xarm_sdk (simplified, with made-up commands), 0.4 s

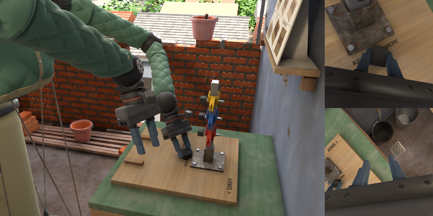R 676 -94 242, 35 -13 -93, -34 -94 0, 42. L 679 213 35, 52 -30 -80, -50 -87 0, 33. Camera 970 -678 652, -36 83 -42, 92 40 1
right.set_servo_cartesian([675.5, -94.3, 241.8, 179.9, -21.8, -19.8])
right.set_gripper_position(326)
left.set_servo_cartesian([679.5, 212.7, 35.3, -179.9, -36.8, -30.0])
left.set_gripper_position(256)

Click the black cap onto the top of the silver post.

right.set_servo_cartesian([675.5, -94.3, 241.8, 180.0, -21.8, -19.8])
left.set_servo_cartesian([666.7, 208.2, 87.1, -179.9, -36.8, -32.5])
left.set_gripper_position(180)
